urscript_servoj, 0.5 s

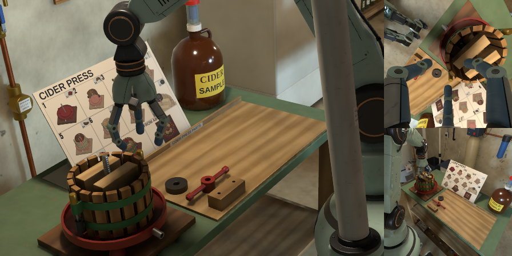R joints -32 13 102 -3 58 19, 380 243 248, -2 2 -100, 97 25 -1, 68, tips 0 -42 147, 36 21 147, -36 21 147. Torso joints 270. Base. Camera -475 1050 865, 58 -67 -46, -78 -62 -8
servoj([-0.5583, 0.2302, 1.7860, -0.0567, 1.0122, 0.3341])
rq_move(133)
set_thumb([0.000, -0.042, 0.147])
set_index([0.036, 0.021, 0.147])
set_middle([-0.036, 0.021, 0.147])
set_torso([0.270])
set_base([0.000, 0.000, 0.0000])

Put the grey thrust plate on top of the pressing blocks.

servoj([-0.3713, 0.1829, 1.9882, -0.0506, 0.8390, -0.2361])
rq_move(132)
set_middle([-0.037, 0.021, 0.147])
set_base([0.000, 0.000, -0.0002])
